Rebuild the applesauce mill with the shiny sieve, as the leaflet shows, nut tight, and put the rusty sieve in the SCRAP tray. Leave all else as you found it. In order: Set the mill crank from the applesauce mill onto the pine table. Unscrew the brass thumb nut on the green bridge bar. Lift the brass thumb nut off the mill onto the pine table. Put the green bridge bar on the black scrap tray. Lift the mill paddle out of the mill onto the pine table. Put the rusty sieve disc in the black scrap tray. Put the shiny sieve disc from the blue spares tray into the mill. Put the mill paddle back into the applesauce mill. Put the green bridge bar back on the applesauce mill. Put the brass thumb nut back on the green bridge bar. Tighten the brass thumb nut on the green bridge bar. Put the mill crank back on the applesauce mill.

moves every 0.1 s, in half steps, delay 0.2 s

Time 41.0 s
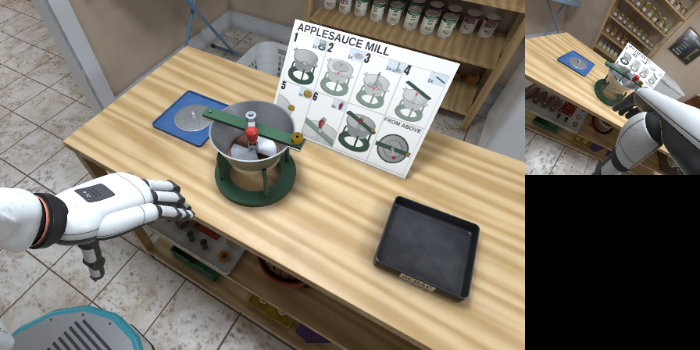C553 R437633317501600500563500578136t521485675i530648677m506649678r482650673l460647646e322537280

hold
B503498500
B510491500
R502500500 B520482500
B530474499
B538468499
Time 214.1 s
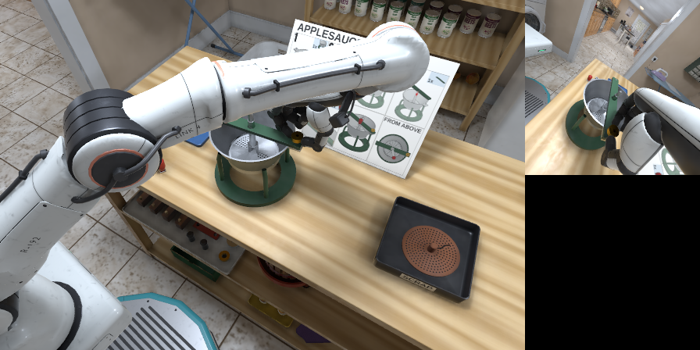C553 R513638377497600502424496564010t524543655i525588656m509561605r486557594l470556584e448574319

R498498498500522498500t502511497i502492496m500500496r500500496l500500496
R499496496502534498500t502515495i502489494m500500495l501501496
R498496498502554498500m500500495r500500496l501501496
R498496498502570498500t502514495i502487494m500500495r500500496l501501496
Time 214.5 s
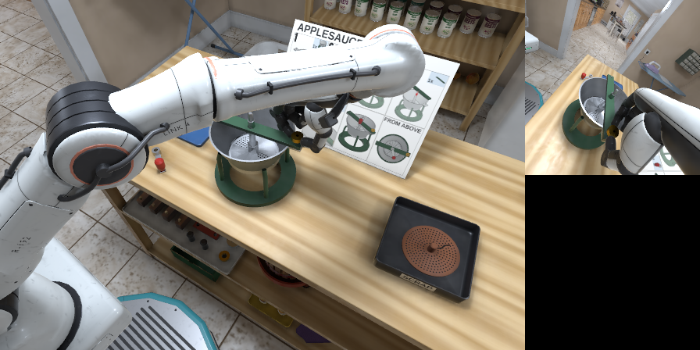C553 R513638377497600502432496574008t524544654i526585656m509562603r486557592l470556583e445570317

R496496497502578498500m500500496r500500496
R496496497501578496500m500500496r500501496l500501497
R496496497501578496500m500500496r500501496l500501497
R496496497501576496500m500500496r500501496l500501497
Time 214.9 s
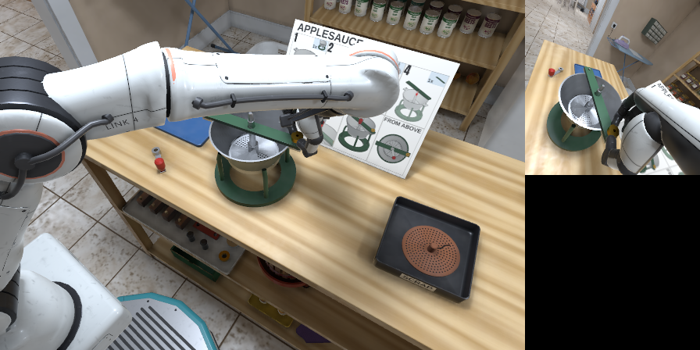C553 R513638376497600503475496597007t523545654i526585656m509562597r486557587l470557578e433556310

R494496497501572494500m500501496r500501496l500501497
R494496497501568494500
R494496499501558496500m500502498r499502498l500501498
R494496499501550496500
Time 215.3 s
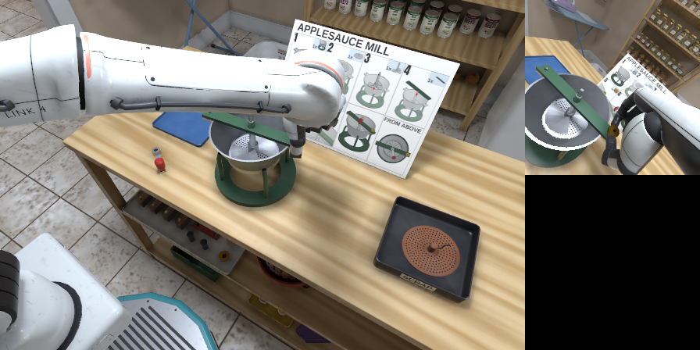C553 R514638376499600503532497595007t523545654i526585656m509562592r486558582l469558574e416545305

R494496499499546496500
R494496499499542496500m500500499r500502499
R494496499498538498500
R494496499498536498500
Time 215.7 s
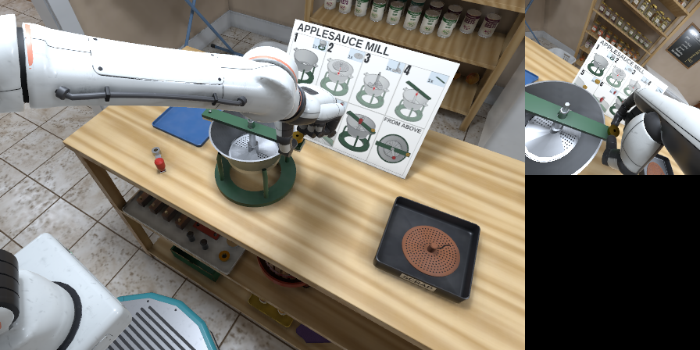C553 R514638375501600503567497574008t523545654i526585656m509564590r486560580l469559572e406541303

R494496499498538498500
R494496501498536498500
R494496501498536498500
R494496501498538498500
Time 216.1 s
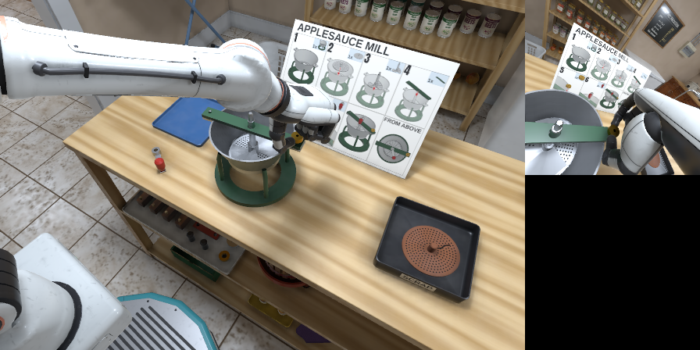C553 R513638375502600503585496552008t523546654i526585656m509564589r486561579l469559572e402540303

R496496501498540498500
R496496501496540499500
R494496501496550499500
R494496501498560498500
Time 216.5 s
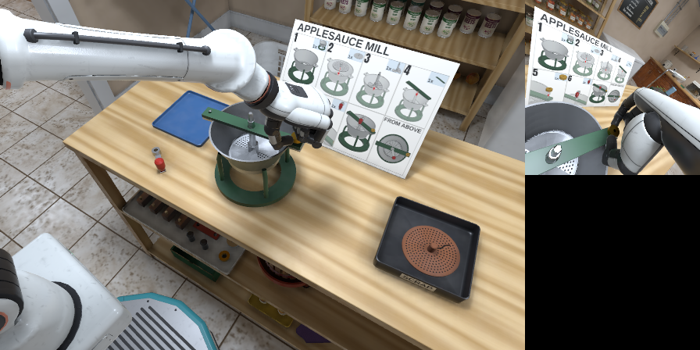C553 R513638375503600502596496529008t523546654i526585656m509564589r486561579l469559572e400540304

R496496501498568498500
R496496501496576499500
R495496503496580499500
R495496503496580499500
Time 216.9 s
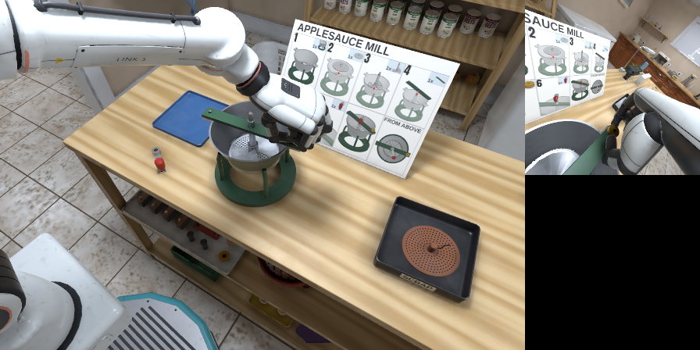C553 R513638375503600501598497482008t523546654i526586656m509564589r486561579l469559572e403542310

R495496503496578499500t504513494i502487494
R495496503498578502500
R495496503498578502500
R497496504498576502500
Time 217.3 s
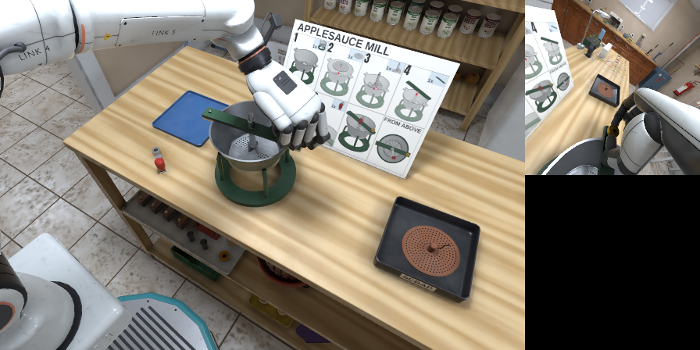C553 R512638375503600498571496430008t523546654i526586657m509564589r486561579l469559572e413549324

R498496502498570502500
R498496502500562502500
R498496502500556502500
R498496502500538502500
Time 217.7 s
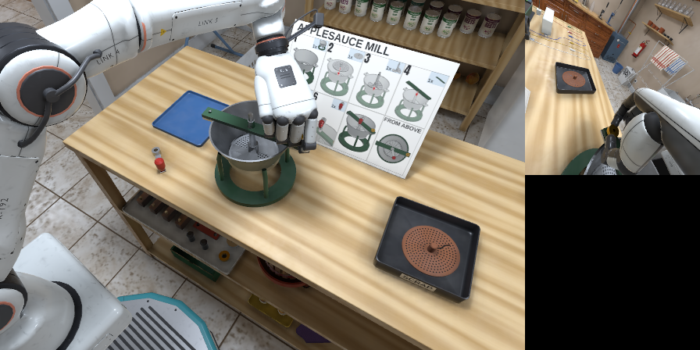C553 R512638375502600496522496403008t525546654i526586657m509564589r486561579l469559572e425563336

hold
R498496500
R498496500500500500500
hold
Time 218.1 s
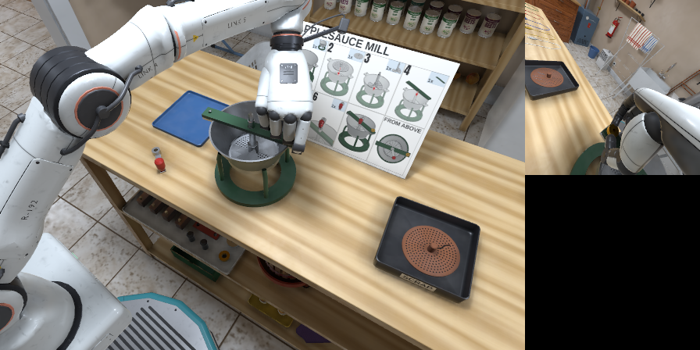C553 R511638375500600496495496400008t525546654i526586657m509564589r486561579l469559572e433573341

Rt502511495i502488494
R498496500500496500500t501505498i501495498
R498496500500492500500t500499500i500500501
R498496500500490500500t500499500i500501500
R498496498500486500500t500498500i500501500
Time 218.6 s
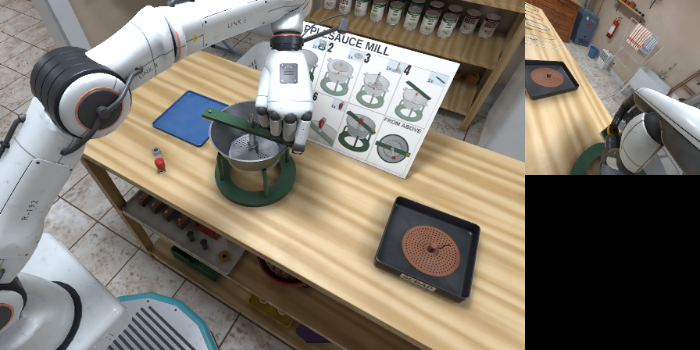C553 R511638375500600496496496400008t525546654i526586657m509564589r486561579l469559572e433573341

R498496498500468500500t500498500i500501499
R499494496500448500500t500495500i500504499m500500501r500500501l500500501
R498494498502436500500i499505499m500499507r500500504l500499502
R498494498502428498500t499498500m500497510r500497508l501497507
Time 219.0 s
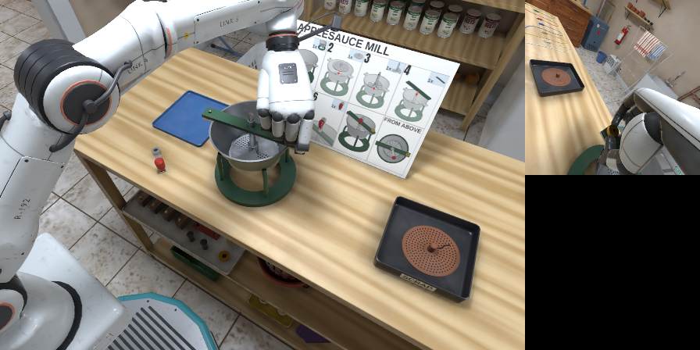C553 R512638375500600495510495401012t525543655i525589657m509564589r486561579l469559572e429568339

R498496498502422498500t499501500i499501500m500498511r500495507l502496507
R498496498502420498500m499500508r500497507l501498507
R501496496502418498500t500501500i500499500m499501506r500499506l501499505
R501496496502416498500l500501504
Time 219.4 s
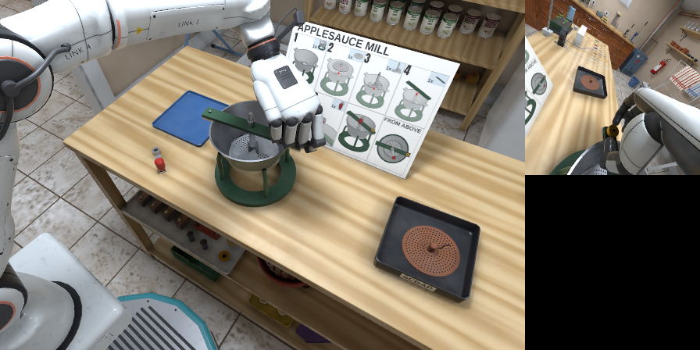C553 R512637375501600496560496420016t524540655i524593657m509561599r486558587l469556578e417553328

R501496496502414498500r500500503l500500502
R500496498502416498500l500500502
R499496496502424498500
R499496496504434499500m500500501
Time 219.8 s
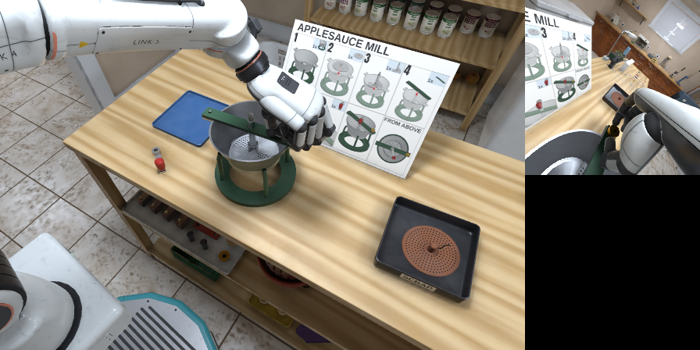C553 R512638375502600498596497471015t524541655i524593657m508562604r486557593l469556584e405543314

R501496496504448499500
R503496496504458499500
R503498496502462498500
R500496498502462500500
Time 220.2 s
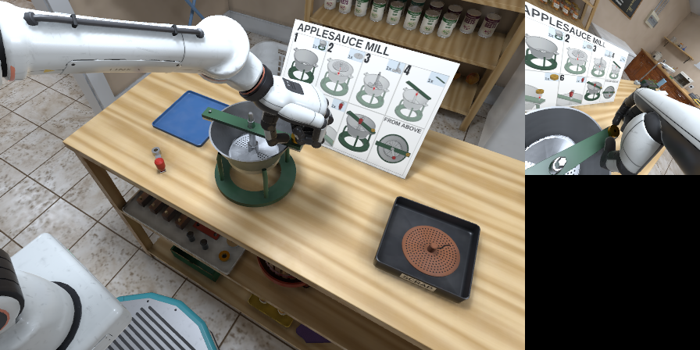C553 R512637375503600500598497521015t524541655i524593657m508561605r486557594l469555585e401540305

R500498498502462500500
R503498496502464500500
R501498496502464500500
R500498498504464501500
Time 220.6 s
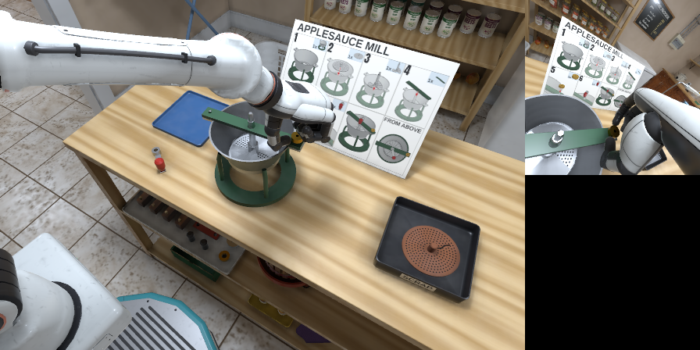C553 R513637375503600501587497548015t524541655i524593657m508561605r486557594l469555585e401540303

R500498498504462501500
R500498500502458502500
R500500500502454502500
R502498500502450502500
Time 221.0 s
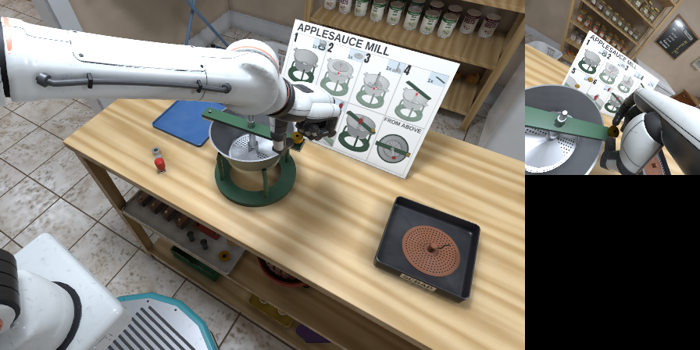C553 R513637375503600502571496570015t524541655i524593657m508561605r486557594l469555585e404541303

R500498500502446502500
R500498500502436502500
R500500500502426502500
R500500500502418502500
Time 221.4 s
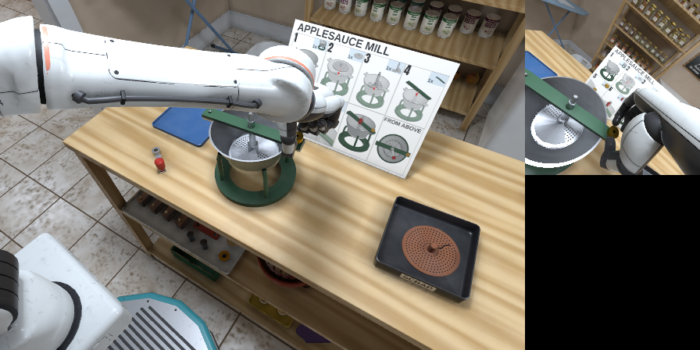C553 R513637376502600503540497591015t524541655i524593657m508561605r486557594l469555585e412543304

R500500500501414504500
R500500500501414504500
R498502500499420504500
R496502501497424504500
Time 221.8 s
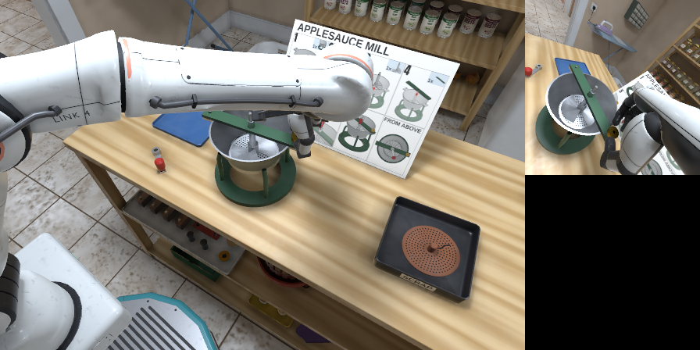C553 R513637376502600504489496599015t524541655i524593657m508561605r486557594l469555585e429553308

R496504501497430506500
R498502502497442506500
R498502502497466504500
R496500501497490504500
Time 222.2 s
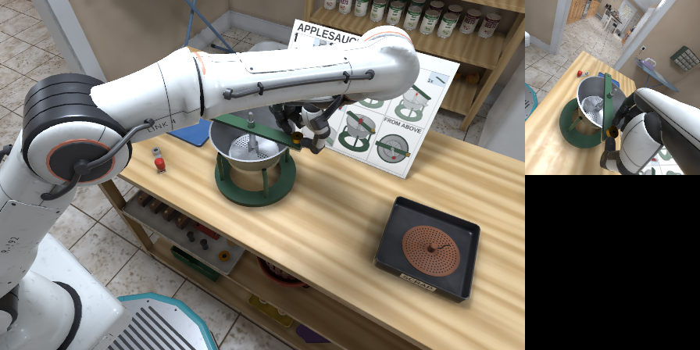C553 R513637376499600504430497572015t524541655i524593657m508561605r486557594l469555585e444568316

hold
hold
hold
hold
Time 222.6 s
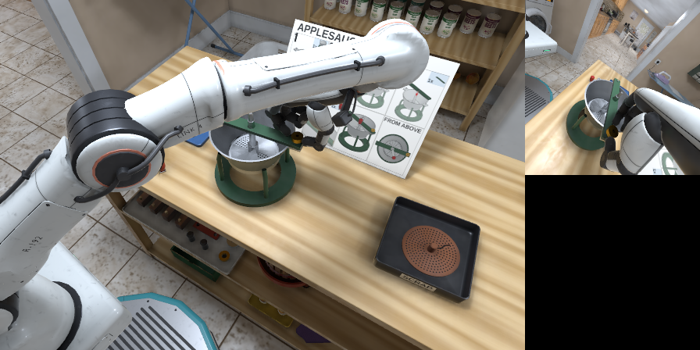C553 R513637377497600503420496560015t524541655i524593657m508561605r486557594l469555585e449575320

R496500497
R497500495
hold
hold
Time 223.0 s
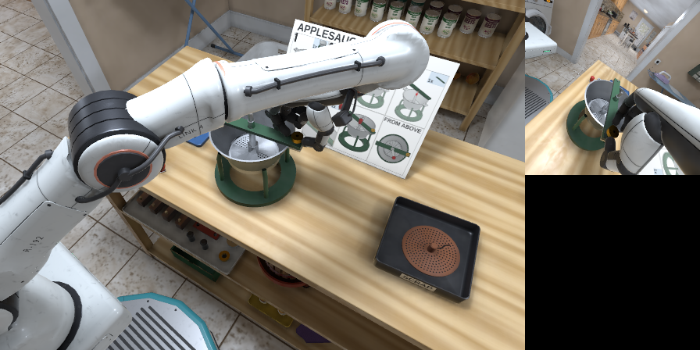C553 R513638377497600502421496561015t524541655i524593657m508561605r486557594l469555585e449576320

hold
R498498500500502500500t500506500i500495500
R498498500500506500500t500509500
R498498498500510500500t500499500i501495500
R498498500500510500500i501494500
R496498499500510498500
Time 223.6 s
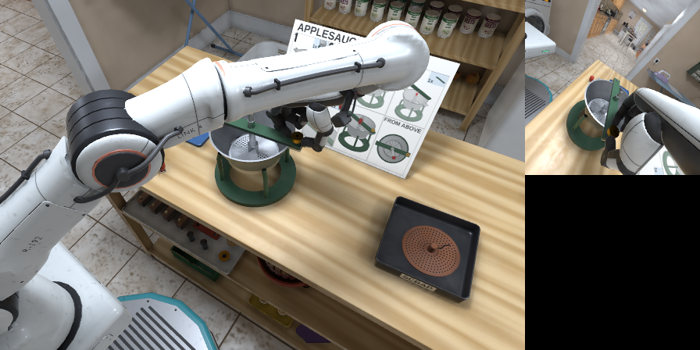C553 R513638376497600502422496562010t524544655i525590657m509561605r486557594l469555585e449575319

R498498500500514498500t501502499i500497498m500501500l501500499
R500498498500520500500t501509497i501494496m500500496r500501496l501501497
R500500498502528500500t502514495i502489494m500500495r500500496l501501496
R499498496502546498500t501513495i502489494m500500495r500500496l501501496
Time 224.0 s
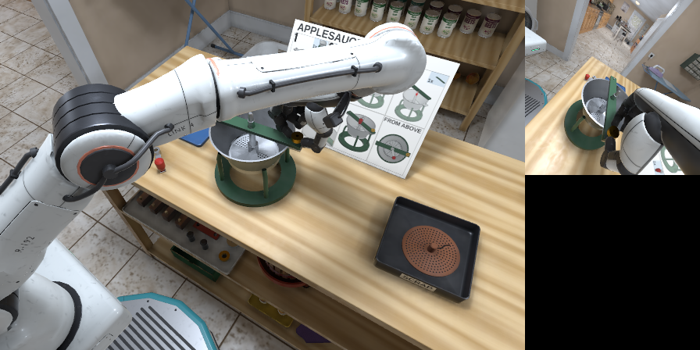C553 R513638376497600502428496569011t524542655i525586657m509561605r486557594l470555585e446571318

R499496496500564498500t501513495i502487494m500500495r500500496l501501496
R499496496501576496500t502513496m500500496r500500496
R499496496503578496500m500500496r500501496l500501497
R497496495503578496500m500500496r500501496l500500497
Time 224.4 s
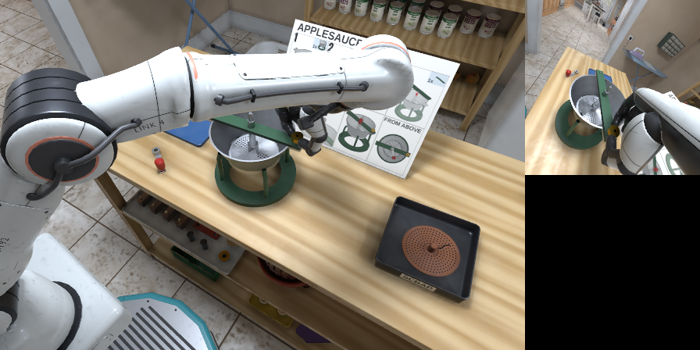C553 R513638376497600502455496589007t524545653i526585655m509562599r486557588l470557580e439561312

R497496495501580496500m500500496r499501496l500501497
R497496495501576494500m500500496r499501496l500501497
R497496495501570494500
R497496495501562496500m500502498r500502498l500501498
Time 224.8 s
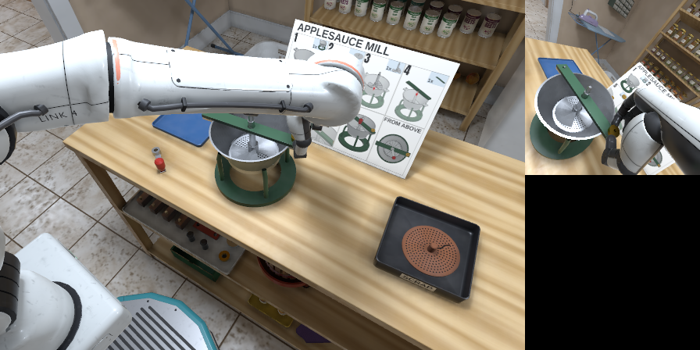C553 R513638376498600503505497600007t524545654i525585656m509562594r486558584l470558576e422548306

R496496497501552496500
R496496497499546496500
R494496497499544496500m500501499r499502499
R494496497499540496500
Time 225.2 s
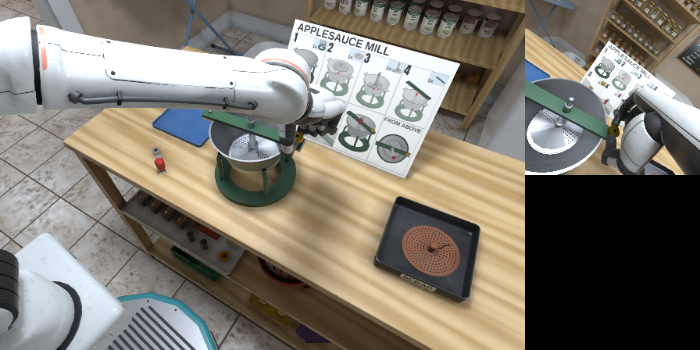C553 R513638375501600504557497582008t524546654i525586656m509563590r486560580l469559573e409542303

R496498497498536498500
R496498497498536498500
R496496497498536498500
R494496497498536498500
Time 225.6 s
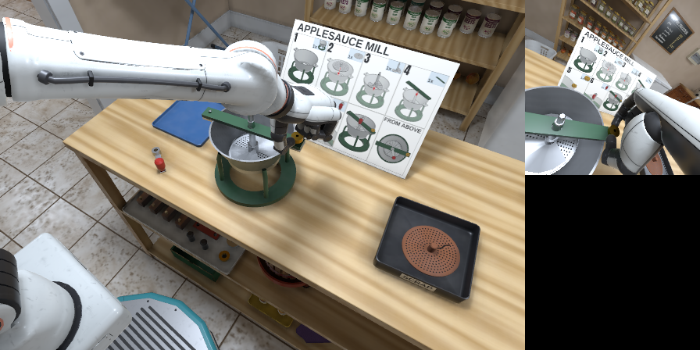C553 R513638375502600503580497560008t524546654i525586656m509564589r485561580l469559573e403540303

R494498497498538498500
R494498497498538498500
R496496497498538500500
R494498499498546500500
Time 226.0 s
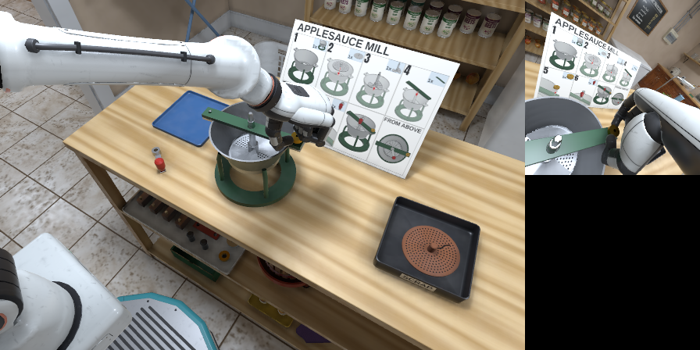C553 R513638375503600502594496535008t524546654i525586656m509564589r485561580l469559573e400540304

R494498497498556498500
R494496497498566498500
R494496499498574500500
R496496499496578499500
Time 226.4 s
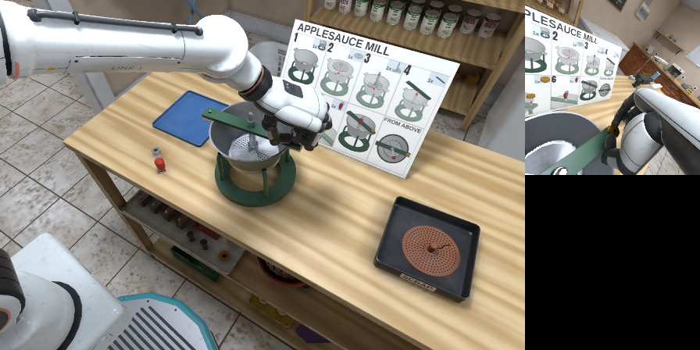C553 R513638375503600501600497501008t524546654i525586656m509564589r485561580l469559573e401541307

R496496499496578499500
R494496501496580499500
R496496499498580500500
R496498499498578502500
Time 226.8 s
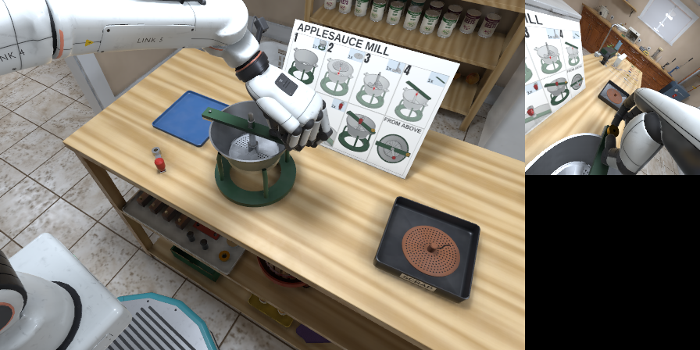C553 R512638375503600499584497446008t525546654i525586656m509564589r485561580l469559573e409546319

R496498501498578502500
R496498501498576502500
R496496499500568502500
R496498499500560502500
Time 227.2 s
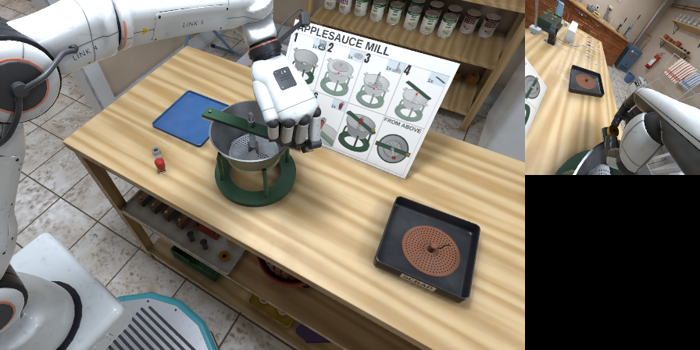C553 R512638375502600497539496408008t525546654i525586656m509564589r485561580l469559573e421558332

R496498499500542500500
R496498499500518500500
hold
hold
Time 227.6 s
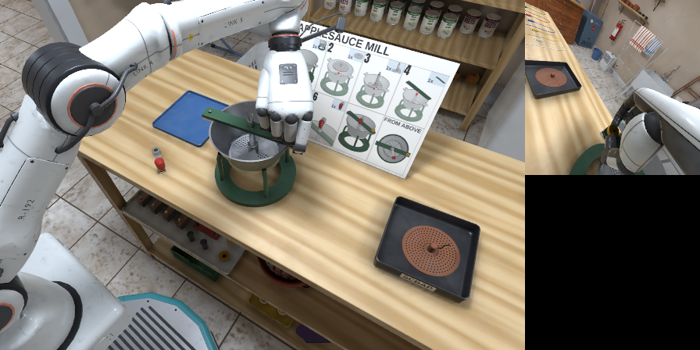C553 R512638375500600496496496400008t525546655i525586656m509564589r485561580l469559573e432572340

R498498498500500500500t500513494
hold
hold
hold
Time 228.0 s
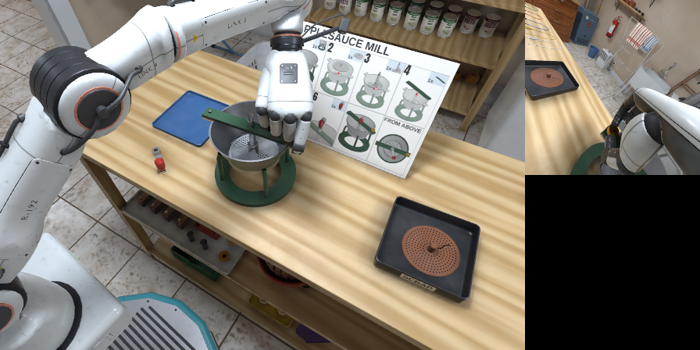C553 R512638375500600496494496400008t525546654i525586656m509564589r485561580l469559573e433573340

R498498498
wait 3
R496498499500496500500t500511495i502488495
R496496499500490500500t500505498i501495498
R496496499500488500500t500499500i500499500r501500500l499500500
R496496497500484500500t500499500i500501500
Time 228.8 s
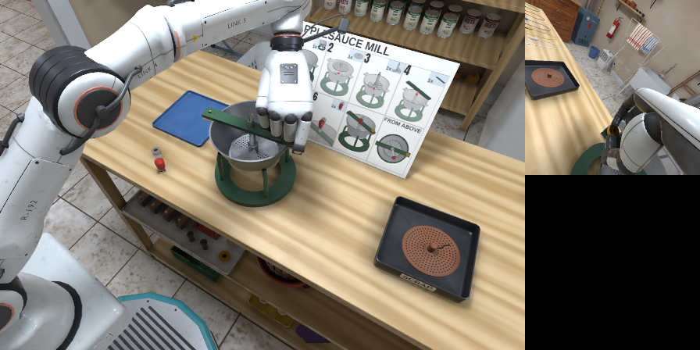C553 R512638375500600496496496400008t524546654i525586656m509564589r485561580l469559573e433573340

R498494498500464500500t500499500i500501500
R498494498500444500500t500498499i500502499
R499494496500432500500t499497499i499503499r499500500l501500500
R498496498502426498500t499497500i500503499
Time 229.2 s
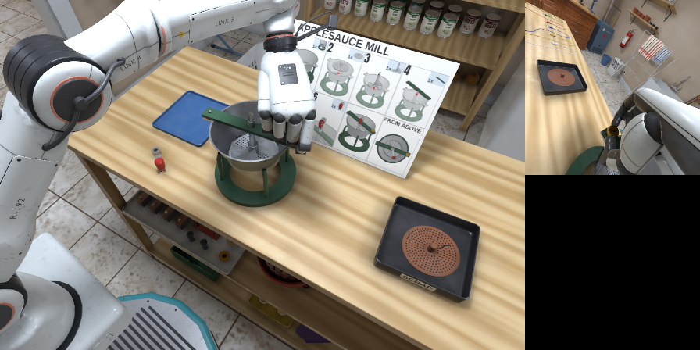C553 R512638375500600496518496402012t525543655i525588657m509564589r486561580l468559573e429567338

R498496498502420498500
R498496498502418498500t500500501i500502500m500498506r500499502l501500502
R498496498502416498500t500501500m500497510r500495505l502496505
R501496496502414498500m500498511r500499507l502497509
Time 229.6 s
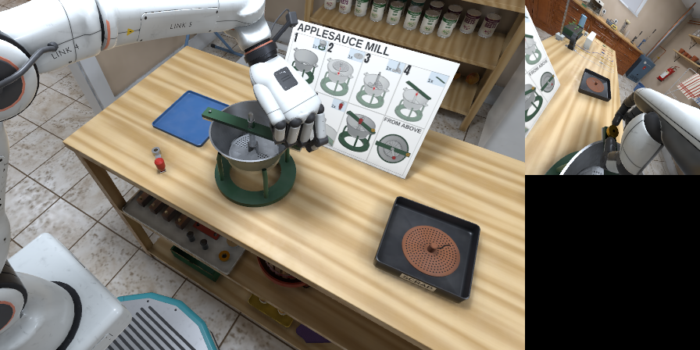C553 R512638375502600496568496427017t524540654i525591656m509564589r486561580l468559573e416553328

R501496496502414498500m500500509r500499505l500499505
R498498498504420499500r500500503l500500504
R498498498504424499500m500500503r500500503l500500502
R498496498504436499500m500500502r500500503l501500502
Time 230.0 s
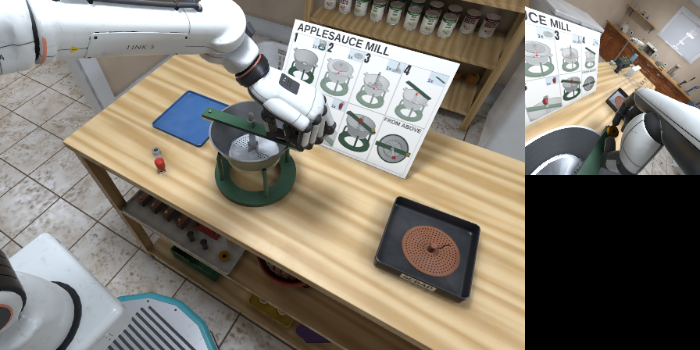C553 R513638375503600498598497482015t524541654i525592656m509562603r486559587l469557580e405543313

R501496496504450499500r500500503l501500502
R500498498504460499500r500500503l501500502
R500498498502460500500l501499502
R500496498502462500500r500499502
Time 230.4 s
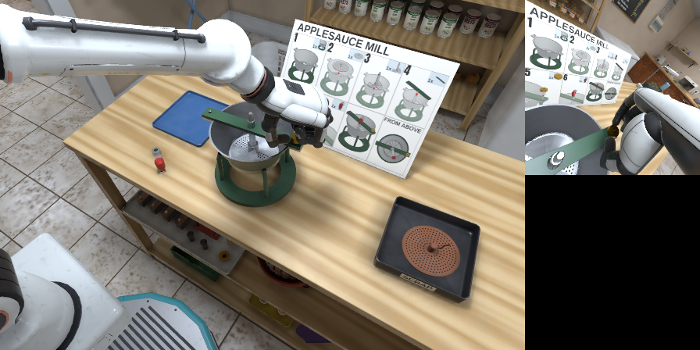C553 R513638375503600500597497526015t524541654i525593656m509562605r486558591l469556583e400540305

R500498498504464501500
R501498496504464501500r500499501
R501498496502464500500
R500498498502464500500
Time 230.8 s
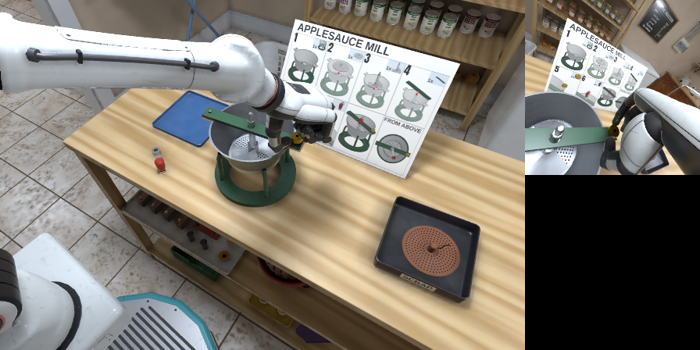C553 R513638375503600501585497552015t524541654i525593656m509562605r486557593l470555585e401540303

R502498500502462500500
R500500500502458500500
R500500500504452503500
R500498500504450503500
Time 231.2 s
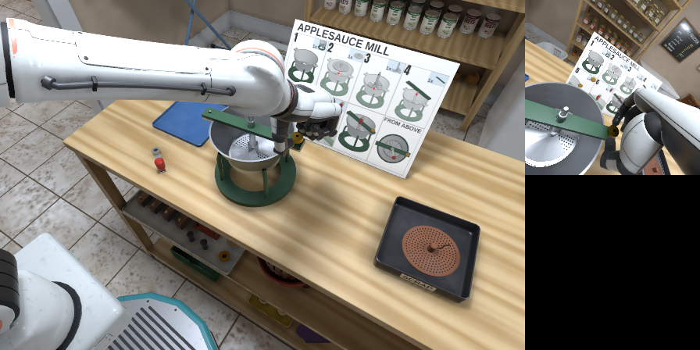C553 R513637375503600501567497574015t524541654i525593656m509562605r486557594l470555585e404541303

R502498500502446500500
R500498500502434502500
R500500500501426504500
R500500500502416502500
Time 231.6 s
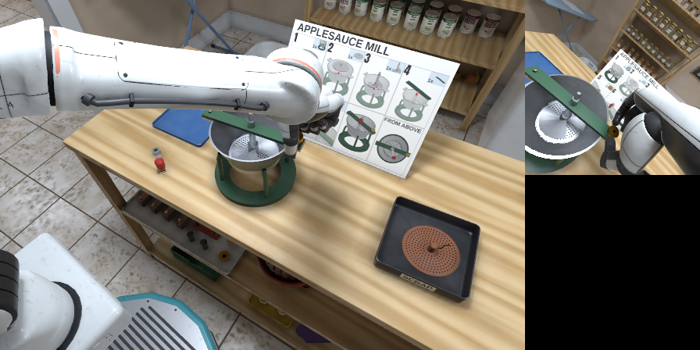C553 R513637375503600503532497595015t524541654i525593656m509562605r486557594l470555585e413544304

R498500500501414504500
R498502500501416504500
R498504502499420504500
R498502502497426504500
